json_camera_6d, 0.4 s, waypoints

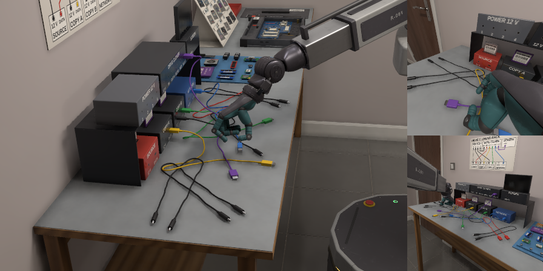R 82 22 1501, 5 100 -3, -100 5 8, 12, tips 17 26 104, 17 70 105, 6 36 86, -8 32 78, -18 32 70. Base. Camera 777, -4 -89 -46
{"arm": {"position": [0.082, 0.022, 1.501], "rotation": [-0.081, -0.028, -0.996, -0.995, 0.053, 0.079], "gripper": 0.012, "thumb": [0.017, 0.026, 0.104], "index": [0.017, 0.070, 0.105], "middle": [0.006, 0.036, 0.086], "ring": [-0.008, 0.032, 0.078], "little": [-0.018, 0.032, 0.070]}, "base": [0.000, 0.000, 0.000]}

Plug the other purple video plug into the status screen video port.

{"arm": {"position": [0.089, 0.067, 1.474], "rotation": [0.114, -0.039, -0.993, -0.981, 0.156, -0.119], "gripper": 0.012, "thumb": [0.017, 0.025, 0.104], "index": [0.017, 0.069, 0.105], "middle": [0.006, 0.036, 0.086], "ring": [-0.009, 0.031, 0.077], "little": [-0.018, 0.033, 0.070]}, "base": [0.000, 0.000, 0.000]}
